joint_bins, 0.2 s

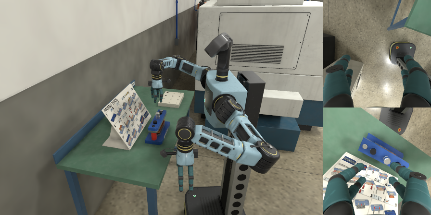R joints 101 51 -82 116 -78 101 142, 412 -169 1110, 4 1 -100, -24 97 0, 56, tips 18 -36 131, 19 36 131, -19 35 131, -19 -35 131. L joints 122 110 -99 119 -89 113 -79, 299 481 1081, 0 0 -100, 0 -100 0, 112, tips 19 66 131, 19 -66 131, -19 -66 131, -19 66 131. Torso joints 733. Base. Camera 379 1137 1738, 0 -88 -47, -100 1 -3

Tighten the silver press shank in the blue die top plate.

131 134 132 126 135 136 122 128 128 128 128 128 128 128 128 128 128 128 128 128 128 128 128 128 128 128 128 255 128 128 128 128 128 128 128 128 128 128 128 128 128 128 128 128
